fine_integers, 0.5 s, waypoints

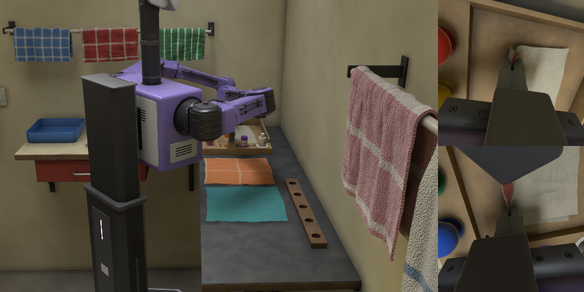R 544 129 37, 25 15 -96, 76 -64 11, 2. L 661 270 37, 26 15 -95, 76 -64 11, 2. Base. Camera -872 -1324 735, 64 69 -34, 74 -68 1
54390,12926,3671,-27805,-13303,-4639,230,66062,26977,3668,-27841,-13236,-4713,229,0,0,0

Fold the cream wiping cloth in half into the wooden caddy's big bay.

53611,13554,3385,-27581,-13102,-4271,2624,65296,27670,3280,-27659,-13066,-4357,2612,20,0,3
